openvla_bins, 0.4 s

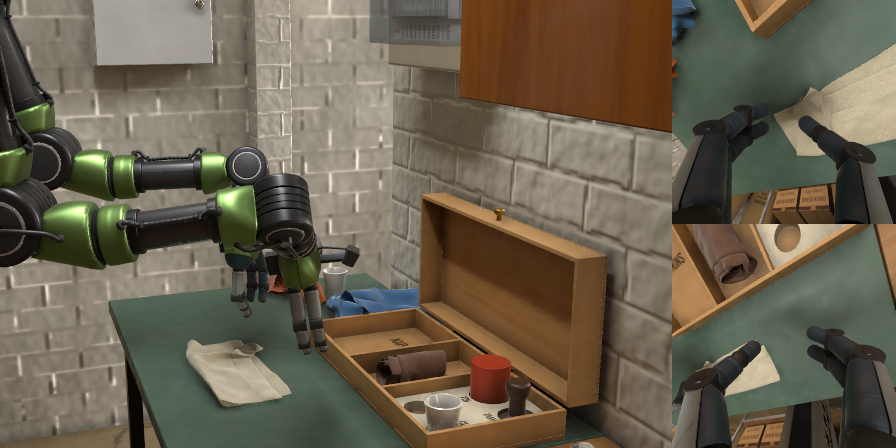R -32 154 1276, 16 90 41, 1 42 -91, 51, tips 0 -35 145, 12 33 147, -12 33 147. L -152 139 1580, 9 89 45, -26 46 -85, 32, tips 0 25 145, 12 -24 147, -12 -24 147. Base. Camera 586, 0 -97 -23

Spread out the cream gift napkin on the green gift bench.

128 128 128 128 128 128 102 128 128 128 128 128 128 128 128 128 131 128 127 121 72 120 64 128 128 128 128 128 128 128 128 128 128 128 128
